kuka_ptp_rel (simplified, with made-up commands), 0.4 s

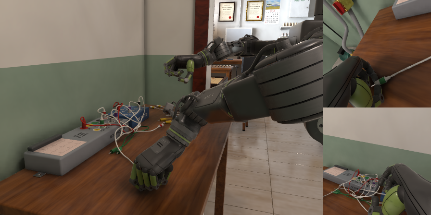R joints 92 56 -94 131 28 -45 105, 475 -61 203, 28 59 -76, 92 6 39, 15, tips 17 26 106, 17 68 108, 7 43 74, -10 40 66, -22 39 59. L joints 78 73 -105 126 33 -79 114, 409 352 -5, 6 -5 -100, -69 -72 0, 0, tips 18 -35 106, 19 -56 107, 7 -44 64, -10 -40 57, -21 -40 52. Torso joints 337. Base. Camera 202 892 333, 31 -92 -23, -95 -32 1

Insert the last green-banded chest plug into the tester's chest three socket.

R: GRIP(21.3)
L: PTP_REL {A1 2.34, A2 1.50, A3 2.37, A4 2.12, A5 3.59, A6 -1.02, A7 -2.93}
L: GRIP(0.0)
L: SET_middle({middle_x 0.0, middle_y -1.0, middle_z -1.5})
L: SET_ring({ring_x -0.9, ring_y -1.4, ring_z -1.1})
L: SET_little({little_x -0.6, little_y -1.7, little_z -1.6})
